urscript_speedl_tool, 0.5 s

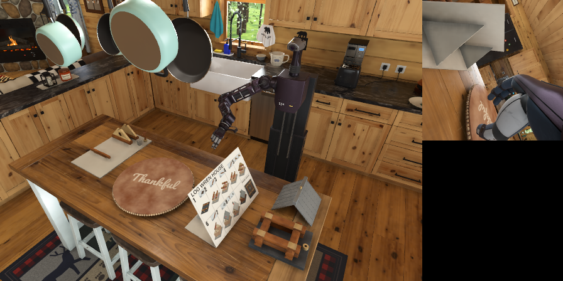R 9 960 1304, -50 82 -27, -16 -40 -90, 41, tips 12 13 104, 20 66 105, 5 66 105, -9 34 55, -18 32 50. Base. Camera 2043, -1 58 82, 100 1 0

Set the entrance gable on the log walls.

speedl(in_tool([0.000, 0.000, 0.001, 0.00, 0.00, 0.00]), a=5)
rq_move(126)
set_thumb([0.000, 0.000, 0.000])
set_index([0.000, 0.000, 0.000])
set_middle([0.000, 0.000, 0.000])
set_ring([0.000, 0.000, 0.000])
set_little([0.000, 0.000, 0.000])
set_base([0.082, -0.254, -0.160])
